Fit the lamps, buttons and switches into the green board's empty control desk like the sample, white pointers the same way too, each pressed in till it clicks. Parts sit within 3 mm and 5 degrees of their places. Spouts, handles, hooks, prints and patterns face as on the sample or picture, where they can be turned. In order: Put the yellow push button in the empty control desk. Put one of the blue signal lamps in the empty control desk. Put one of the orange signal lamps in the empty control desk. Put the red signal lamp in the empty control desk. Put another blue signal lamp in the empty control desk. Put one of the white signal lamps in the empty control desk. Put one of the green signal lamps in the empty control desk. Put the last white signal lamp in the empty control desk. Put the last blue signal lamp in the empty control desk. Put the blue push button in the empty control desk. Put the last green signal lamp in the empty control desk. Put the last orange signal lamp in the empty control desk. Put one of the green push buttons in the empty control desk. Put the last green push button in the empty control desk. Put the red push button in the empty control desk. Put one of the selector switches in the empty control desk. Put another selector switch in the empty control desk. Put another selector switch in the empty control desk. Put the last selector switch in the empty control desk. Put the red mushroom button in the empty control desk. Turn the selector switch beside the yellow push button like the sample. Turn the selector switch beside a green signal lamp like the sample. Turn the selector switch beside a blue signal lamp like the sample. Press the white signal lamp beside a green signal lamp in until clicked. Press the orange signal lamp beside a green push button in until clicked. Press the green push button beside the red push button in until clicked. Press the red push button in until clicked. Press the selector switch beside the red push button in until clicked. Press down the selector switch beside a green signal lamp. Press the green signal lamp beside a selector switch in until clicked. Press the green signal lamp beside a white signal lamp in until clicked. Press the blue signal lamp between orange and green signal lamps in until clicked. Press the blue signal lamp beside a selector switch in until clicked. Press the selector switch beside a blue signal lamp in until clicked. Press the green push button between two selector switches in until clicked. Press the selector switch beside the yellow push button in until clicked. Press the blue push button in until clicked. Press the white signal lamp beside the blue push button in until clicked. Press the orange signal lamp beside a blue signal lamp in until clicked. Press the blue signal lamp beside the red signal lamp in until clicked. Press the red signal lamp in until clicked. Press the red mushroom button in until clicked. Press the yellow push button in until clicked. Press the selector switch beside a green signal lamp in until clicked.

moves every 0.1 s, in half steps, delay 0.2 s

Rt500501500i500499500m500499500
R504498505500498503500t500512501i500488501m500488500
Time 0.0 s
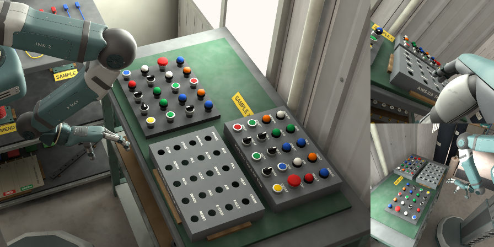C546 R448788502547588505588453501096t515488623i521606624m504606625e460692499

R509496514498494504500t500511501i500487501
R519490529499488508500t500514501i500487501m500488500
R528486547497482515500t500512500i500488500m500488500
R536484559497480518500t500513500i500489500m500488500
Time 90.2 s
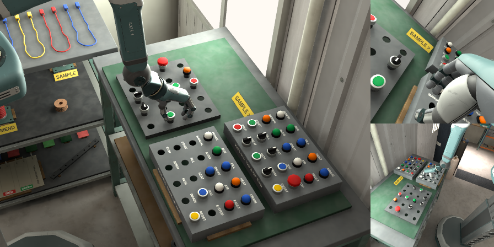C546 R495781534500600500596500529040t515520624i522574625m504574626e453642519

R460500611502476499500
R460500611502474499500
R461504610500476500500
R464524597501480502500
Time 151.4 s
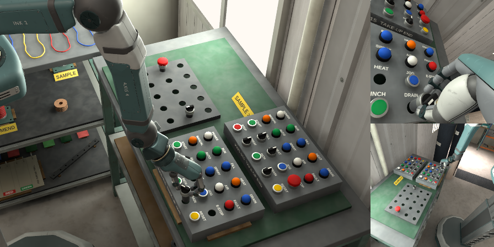C546 R504786469500600500597500478022t515526624i521563625m504563626e457648476

R499510498
R498518501
R500528503
R501534502
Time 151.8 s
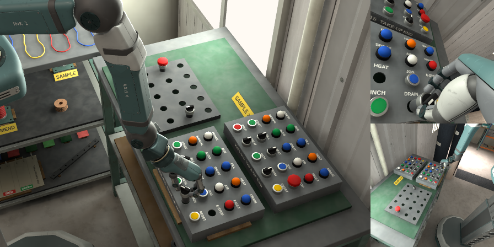C546 R504787469500600500597499478022t515526624i521563625m504563626e457649476

R501532502
R501524502
R500512500
hold
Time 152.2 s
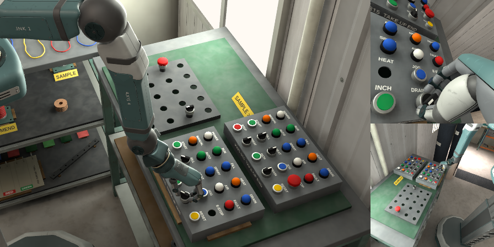C546 R504794469500600500597500478022t515526624i521563625m504563626e458655476

hold
Rt500506499m500497499
R500496500t500502500i500499500m500499500
R500494500t500499500i500501500m500501500
R498490501t500497500i500503500m500503500
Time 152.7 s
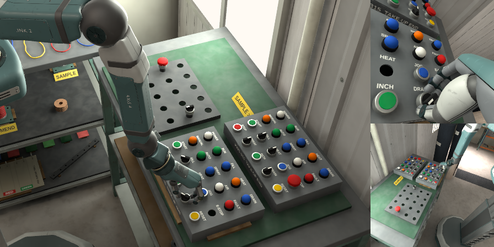C546 R504795469500600500598500478022t516526624i521563625m504563626e459656476

R498472501t500495500i500505500m500505500
R500448503t500492499i500510500m500512499
R500422513501498502500t500495499m500509499
R501410530501494502500t500498500
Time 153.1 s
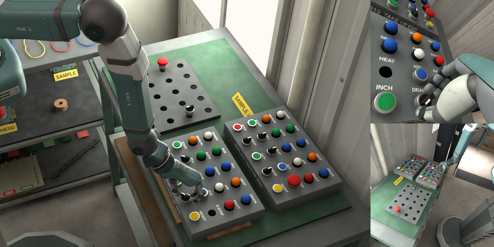C546 R504792469500600500598499478028t515523625i521566625m504566626e458653476

R501436564500486500500
R501472595500478500500
R504494611498474501500
R503500614500474500500
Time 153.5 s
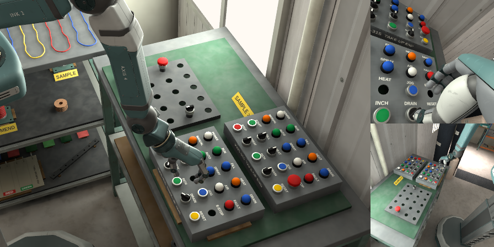C546 R504776476501600500598499483041t515519624i522574625m503575625e454639481

R503500617501476502500
R500500617501476502500
R502500618500474500500
R502500618502476499500
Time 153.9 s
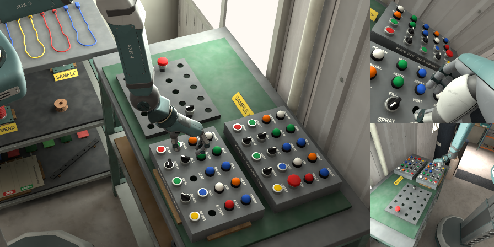C546 R505776499500600500600500501041t515519624i522574625m503575625e455638495

R502500618502476499500
R500500617500476500500
R500500617500476500500
R500500617500478500500
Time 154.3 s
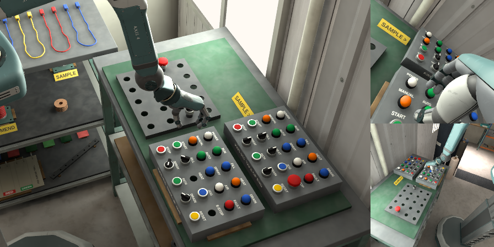C546 R506776520500600500599500517041t515519624i522574625m503575625e454638509

R502500615502480499500
R501510611502480499500
R500544585500484500500
R501580554
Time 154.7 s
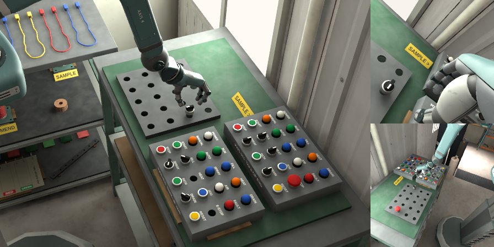C546 R506776547500600500593500536041t515519624i522574625m503575625e451641522

R499594527501496502500m501499500
R499588511
R497562503
R497536500
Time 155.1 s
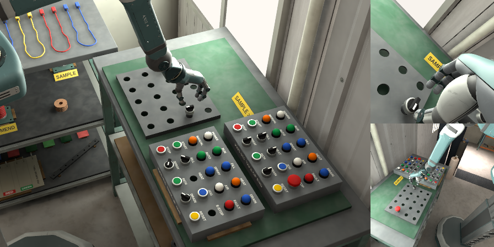C546 R507790560499600500590501543041t515519625i522574625m504575625e453655530

R499516498
R502504499
hold
hold
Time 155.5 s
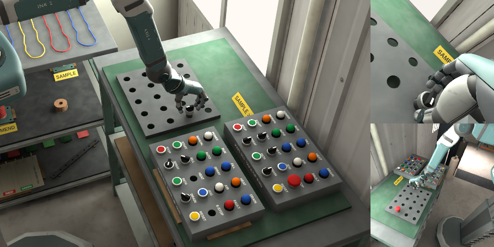C546 R506799561499600500590501543041t515519625i522574625m504574625e454664531

Rt500506500i500496500m500496500
hold
Ri500496500m500496500
Rt500505500i500496500m500496500
Rt500504500i500496500m500496500
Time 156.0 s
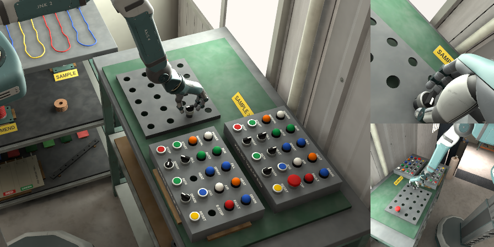C546 R506799561500600500590500543034t515523625i522572625m504571625e454664531

Rt500504500i500496500m500496500
Rt500505500i500496500m500496500
Rt499500500i500496500m500501500
Rt500502499i499500500m499500500
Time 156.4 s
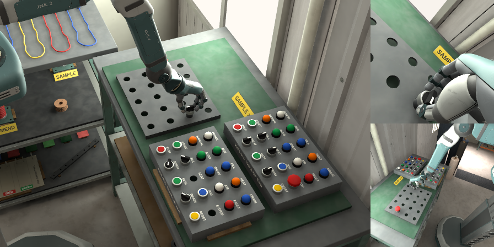C546 R506799561500600500590500543026t516527625i522568625m505568625e454664531

Rt500506498i499498499m500499499
Rt501509498i499497499m500497500
Rt500506498m500498499
R500498500t500507498i500496499
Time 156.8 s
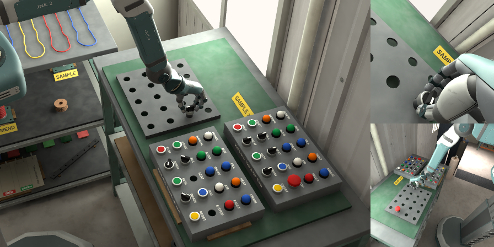C546 R506799561500600500590500543024t515528624i521567625m504567625e454664531

R500484500t500506499m500497499
R500466500
R502436493502502499500
R500414482500504500500
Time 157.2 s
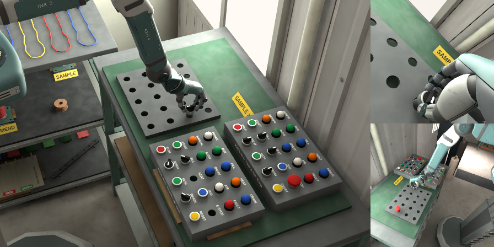C546 R506798561500600500590501543023t515529624i521566625m504567625e454663531

R502416452500508500500t501507498
R503436422500514500500t501508498i500495499
R507464401500518500500t501509498
R508486390498522501500t501509498i500494499m500497499
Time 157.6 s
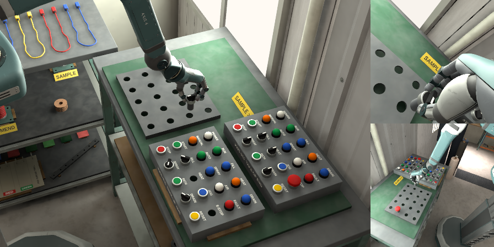C546 R507784558500600500591500541023t515529624i521566625m504567625e452648527

R507498386498522501500t501510498m500496499
R507500383500524500500t501509498
R507500383500524500500t501507498i500495498
R507500383498524501500m500497499
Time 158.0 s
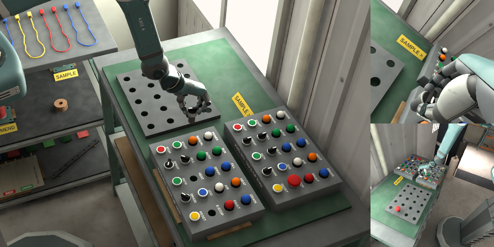C546 R507778537500600500596500528022t515529624i521566625m504567625e454641515

R507500383498524501500t500506498i499496499
R507504383500524500500
R506516388499524498500t500508498
R505530400500520500500t500507499i500496499
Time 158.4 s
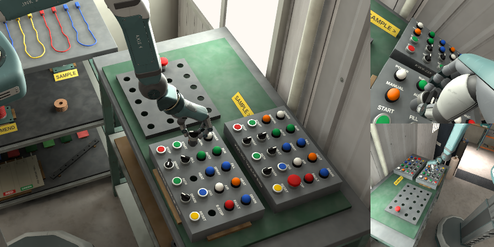C546 R509778513500600500599500511022t516529624i522566625m504566625e456640501

R502538433498514501500t500508498i500495499
R502536467t501509498i500494499
R501522489499502498500t501508498i500495499
Rt500507499i500496499
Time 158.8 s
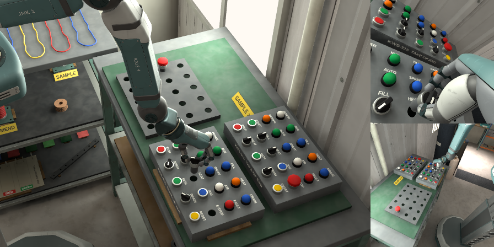C546 R510783491499600500600501494022t515529624i521566625m504566625e458645490

R499500498
hold
hold
R500502500
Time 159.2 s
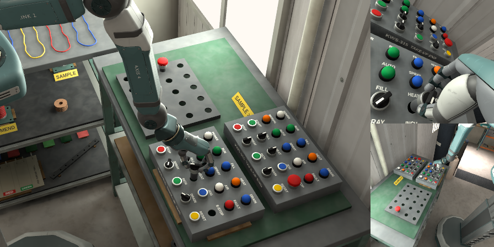C546 R510786489500600500600500493023t515529625i521566625m504566625e459648489

R500506500
R500512500
R498518501
R498526501
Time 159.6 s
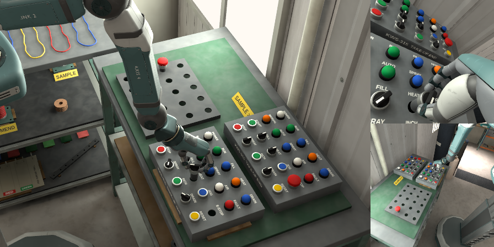C546 R510786489500600500600500493022t515529625i521566625m504566625e459649489

R500534500
R499532498
R499524498
R500512500
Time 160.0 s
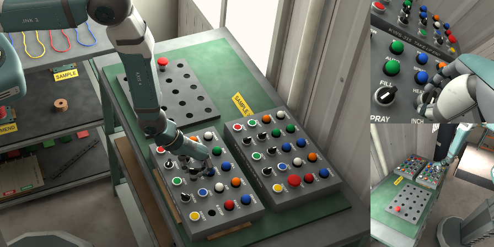C546 R510792489500600500600500493023t515529625i521566625m504566625e460654489

hold
hold
R500498500t501505498i500497499m500498499
R500496500t500502500i500499500m500499500
